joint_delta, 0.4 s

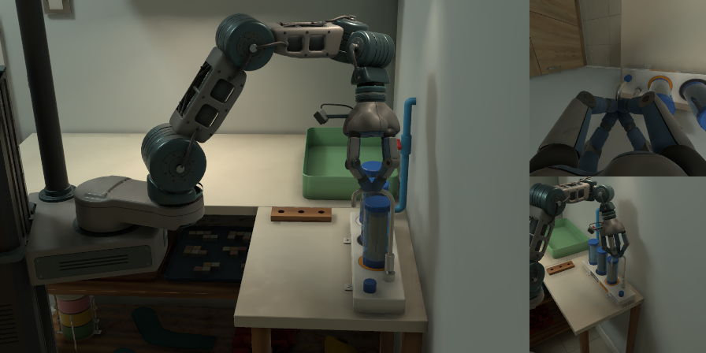R joints 32 -40 28 76 77 67 -95, 570 -212 241, -9 -40 -91, 86 43 -28, 3, tips 0 -11 153, 10 0 153, 0 11 154, -11 0 154. Torso joints 578. Base. Camera 150 -1413 812, 16 90 -40, 98 -19 -3

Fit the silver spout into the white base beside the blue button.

R504499484542436493565497t500519487i469500475m500469475r531500475 B500500500
